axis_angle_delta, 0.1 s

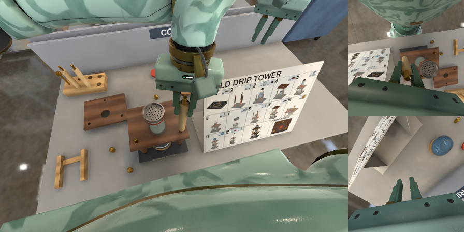R 501 -391 1021, 0 0 -100, 58 81 1, 19. L 301 -76 1021, -19 8 -98, 37 93 0, 21. Base. Camera 152 -16 1295, 45 -11 -89, -24 -97 0

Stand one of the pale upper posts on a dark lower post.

right position: 0.0 0.0 0.0
left position: 0.0 0.0 -0.4; gripper: 0.0
base: 0.0 0.0 0.0
